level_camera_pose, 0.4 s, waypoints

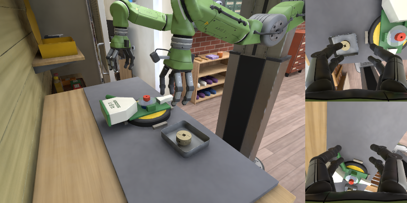R -166 242 810, -12 99 -6, 69 13 71, 70, tips 18 -43 147, 18 43 147, -18 43 146, -18 -42 147. L 57 245 486, -13 99 -6, -37 1 93, 65, tips 18 41 146, 18 -40 147, -18 -41 147, -18 41 146. Base. Camera 411, -2 48 88, 100 3 0
R458561452488599494569513571070t500500500i500500500m500500500r500500500 L514561372487599494463501593065t500500500i500500500m500500500r500500500 B500500500

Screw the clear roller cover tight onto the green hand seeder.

R459561453488599494569513571070 Lt500501500i500500499r500501500
